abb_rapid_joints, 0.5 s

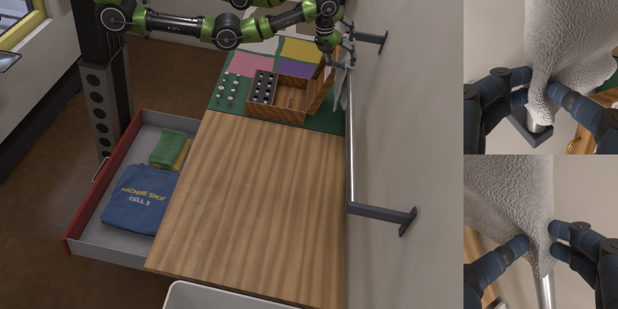R joints -11 79 41 -2 -109 10, 889 -95 1375, 77 -1 -64, 64 0 77, 17, tips 0 -19 144, 12 15 147, -12 15 146. L joints -11 80 38 -2 -110 10, 885 85 1375, 74 0 -67, -67 0 -74, 12, tips 0 13 143, 12 -15 145, -12 -15 146. Torso joints 736. Base. Camera 676 -1403 2128, -9 70 -71, 97 21 9
T_ROB_R: MoveAbsJ [-10.6,78.6,40.5,-2.3,-109.2,9.9], vmax, fine, tool0;
T_ROB_R: g_MoveTo 16.9;
T_ROB_R: Set_thumb [0.0,-18.8,144.4];
T_ROB_R: Set_index [11.5,15.2,146.6];
T_ROB_R: Set_middle [-11.5,15.3,146.4];
T_ROB_L: MoveAbsJ [-11.2,80.3,37.5,-1.6,-109.7,10.4], vmax, fine, tool0;
T_ROB_L: g_MoveTo 11.6;
T_ROB_L: Set_thumb [0.0,13.4,143.3];
T_ROB_L: Set_index [11.5,-15.0,145.2];
T_ROB_L: Set_middle [-11.5,-15.4,146.0];
Set_torso [735.6];
Set_base [0.0,0.0,0.0];

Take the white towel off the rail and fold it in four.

T_ROB_R: MoveAbsJ [-10.6,79.7,37.3,-2.2,-107.5,10.0], vmax, fine, tool0;
T_ROB_R: g_MoveTo 0.0;
T_ROB_R: Set_thumb [0.0,-9.8,142.0];
T_ROB_R: Set_index [11.5,5.5,144.0];
T_ROB_R: Set_middle [-11.5,5.6,143.5];
T_ROB_L: MoveAbsJ [-11.1,81.8,33.4,-1.5,-107.3,10.4], vmax, fine, tool0;
T_ROB_L: g_MoveTo 0.0;
T_ROB_L: Set_thumb [0.0,7.1,141.1];
T_ROB_L: Set_index [11.5,-9.8,143.6];
T_ROB_L: Set_middle [-11.5,-7.4,143.7];
